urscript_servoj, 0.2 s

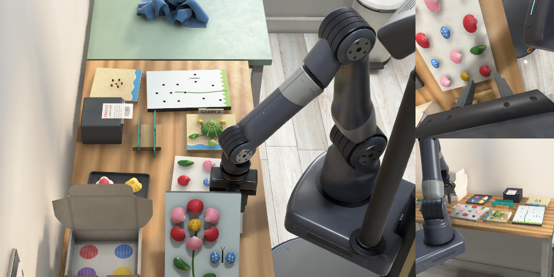R joints -53 21 109 -1 49 -64, 267 272 884, 1 0 -100, -89 -46 -1, 47. Torso joints 445. Camera -189 1253 2230, 33 -61 -72, -86 -51 4
servoj([-0.9259, 0.3752, 1.9072, -0.0126, 0.8569, -1.1163])
rq_move(146)
set_torso([0.445])

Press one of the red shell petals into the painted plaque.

servoj([-0.9305, 0.4368, 1.9390, -0.0128, 0.7616, -1.1107])
